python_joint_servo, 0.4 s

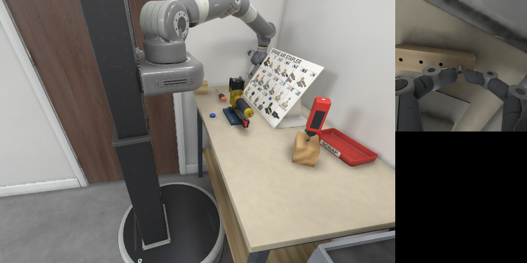R joints -41 76 -21 44 10 73 -14, 677 440 881, -3 10 -99, 97 26 0, 9, tips 0 -18 158, 30 125 157, 0 15 160, -30 124 157. Torso joints 860. Base. Camera -32 -681 1295, 22 81 -54, 96 -28 -1
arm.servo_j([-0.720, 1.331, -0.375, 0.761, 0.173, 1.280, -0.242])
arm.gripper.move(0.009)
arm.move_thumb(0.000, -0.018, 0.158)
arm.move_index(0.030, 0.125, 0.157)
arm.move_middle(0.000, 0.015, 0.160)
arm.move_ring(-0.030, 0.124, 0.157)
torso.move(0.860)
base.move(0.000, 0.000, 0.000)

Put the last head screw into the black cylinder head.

arm.servo_j([-0.720, 1.333, -0.375, 0.758, 0.172, 1.282, -0.241])
arm.gripper.move(0.000)
arm.move_thumb(0.000, -0.011, 0.158)
arm.move_index(0.030, 0.125, 0.156)
arm.move_middle(0.000, 0.007, 0.160)
